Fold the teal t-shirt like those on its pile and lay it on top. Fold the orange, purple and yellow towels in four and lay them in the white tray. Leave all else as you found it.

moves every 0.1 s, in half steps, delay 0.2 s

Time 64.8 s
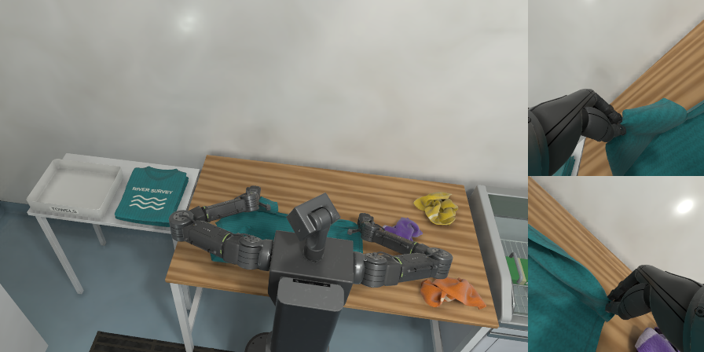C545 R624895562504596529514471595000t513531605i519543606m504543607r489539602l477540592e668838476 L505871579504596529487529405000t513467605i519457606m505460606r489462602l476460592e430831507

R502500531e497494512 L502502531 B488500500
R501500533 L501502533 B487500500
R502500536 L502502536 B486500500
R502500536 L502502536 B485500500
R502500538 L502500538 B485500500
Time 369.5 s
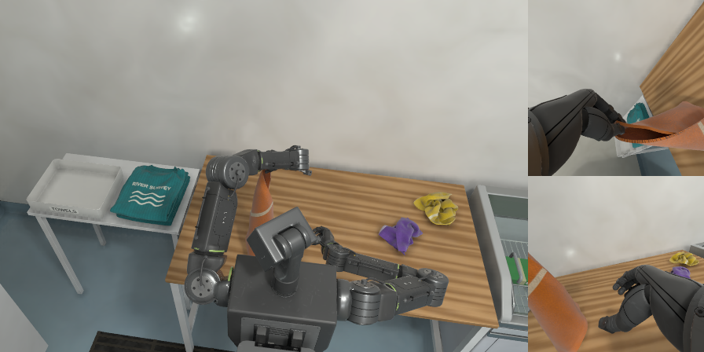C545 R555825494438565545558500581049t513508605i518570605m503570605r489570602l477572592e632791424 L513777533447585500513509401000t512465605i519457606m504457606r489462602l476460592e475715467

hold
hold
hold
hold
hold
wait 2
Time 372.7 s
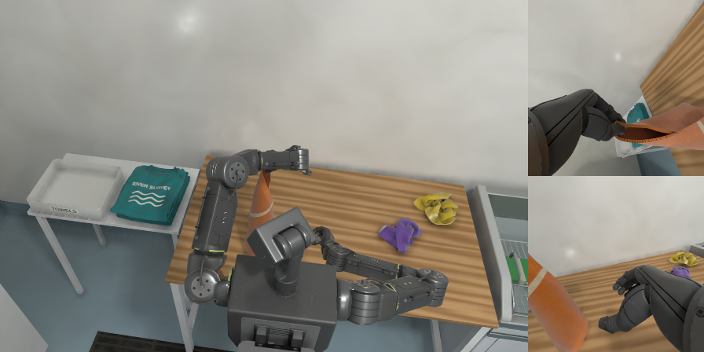C545 R555825494438565545558500581049t513508605i518570605m503570605r489570602l477572592e632791424 L513777533447585500513509401000t512465605i519457606m504457606r489462602l476460592e475715467

hold
hold
hold
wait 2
R499508502500496500500 L493500497502502496500
R500516506500494500500 L493500495501506492500
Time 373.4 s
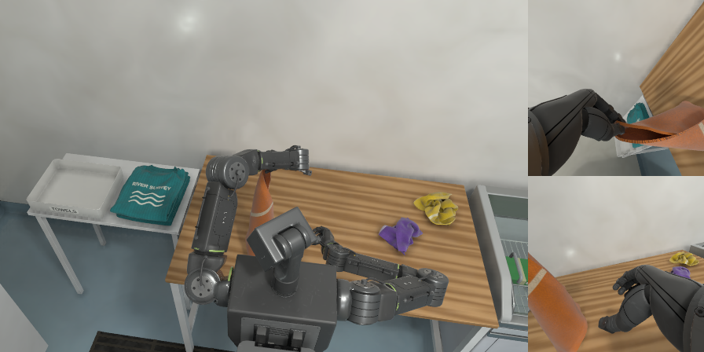C545 R555825494438565545558500581049t513508605i518570605m503570605r489570602l477572592e632791424 L513777533447585500513509401000t512465605i519457606m504457606r489462602l476460592e475715467

R502522510498490499500 L492500494501508487500
R502524512499490497500 L492500494499508487500
R502524512499490497500 L492500494500508485500
R502524512501490498500 L492500492500508485500
R502524510501490498500 L494500493500508485500
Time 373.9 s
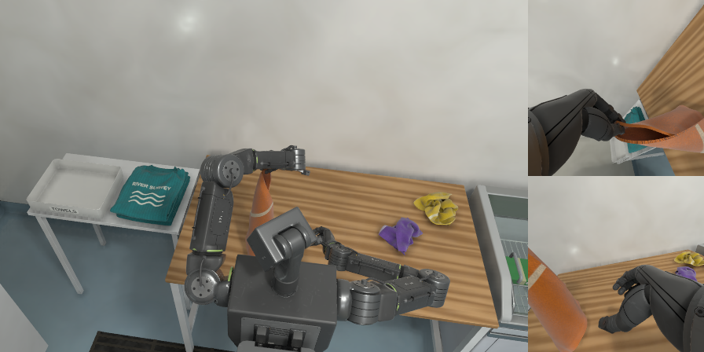C545 R556828495436565541554500584049t513508605i518570605m503570605r489570602l477572592e632790423 L512777533452588502510508401000t512465605i519457606m504457606r489462602l476460592e471714467

R504524510498488499500 L494500493502508486500
R504524510498488499500 L493500495502508486500
R504524510499490497500 L493500495502508486500
R504524512501490498500 L492500494500508485500
R502524512501490498500 L492500494500508485500
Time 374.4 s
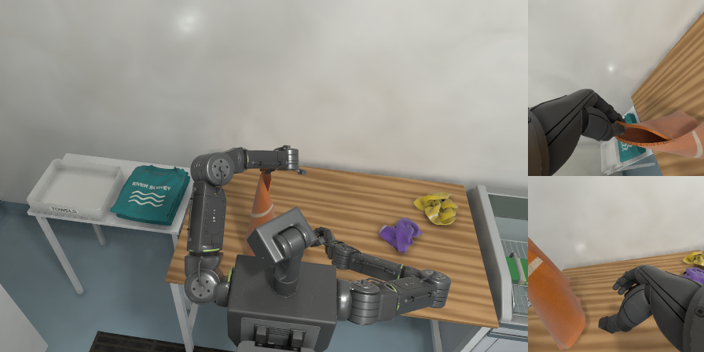C545 R557833498434566535547500588049t513508605i518570605m503570605r489570602l477572592e633790422 L512777532463593506504508400000t511465605i519458606m504457606r489462602l476460592e465713466

R502524512499488497500 L492500494500508485500e496512509
R502524512499488497500 L493500495500508485500e495516513
R504524512499490497500 L493502495500508485500
R504524512499490497500 L492502494501508487500
R502524510500490500500 L493502495502510486500
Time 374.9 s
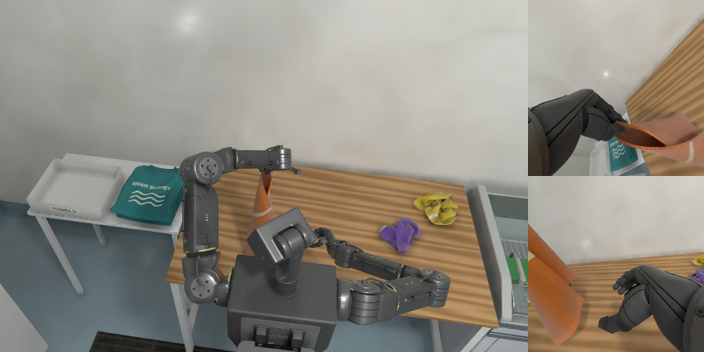C545 R558838500432567530540500592049t513508605i518570605m503570605r489570602l477572592e633790423 L512777531473596507499507400000t511465605i519458606m504457606r489462602l476460592e457713466

R502524510500490500500 L492500494502510486500
R502524510501490498500 L493500495500508485500
R502524512499488497500 L492500494500508485500
R504524512499488497500 L493502495500508485500
R504524512499490497500 L493502495501508487500
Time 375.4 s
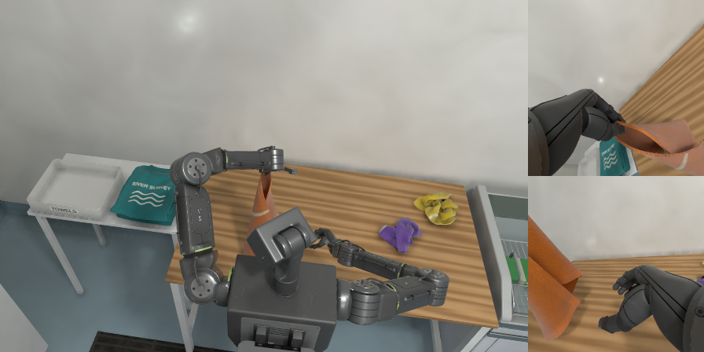C545 R560843503430568525533500594049t513508605i518570605m503570605r489570602l477572592e632790424 L512778531483598509494508401000t511465605i519458606m504457606r489462602l476460592e450715466

R502522510499490497500 L493506495499506491500
R501520509499492497500 L494510498
R501522509501492498500 L494514498
R502520510501492498500 L494516498
R501520509501492498500 L494516498
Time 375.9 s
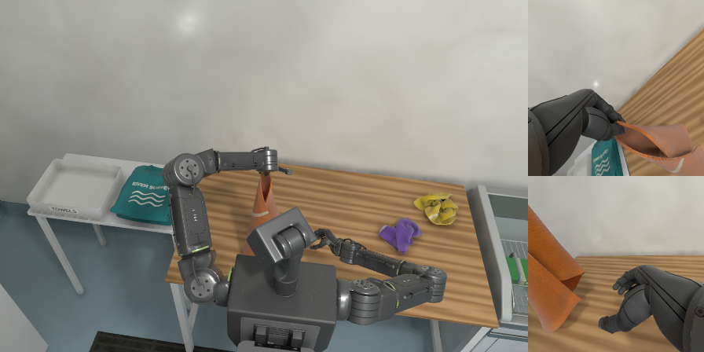C545 R561847505430569519526500597049t513508605i518570605m503570605r489570602l477572592e631789426 L512779530491599509490508401000t511465605i519458606m504457606r489462602l476460592e445716466

R501520509499492497500 L494516498
R501522509499492497500 L494516498
R501520509499492497500 L494516498
R501520509499492497500 L496516498
R501520509499492497500 L496516498
